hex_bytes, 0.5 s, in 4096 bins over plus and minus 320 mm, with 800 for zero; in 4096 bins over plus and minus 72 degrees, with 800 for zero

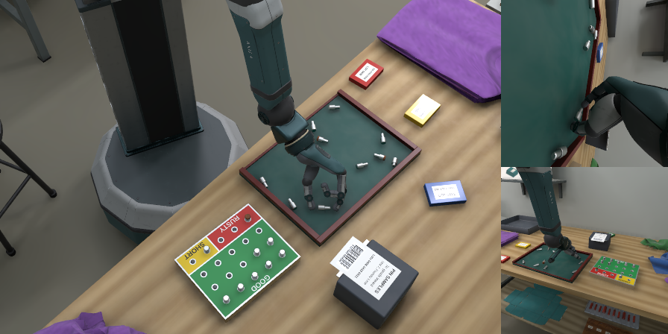R 145 1112 609, -4 73 -68, 100 0 -6, 22, tips 15 21 124, 15 73 125, 6 44 74. Camera 1133, -1 84 54, 100 1 0

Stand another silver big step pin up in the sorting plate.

804804803800800800E138058308008017D5801800800800
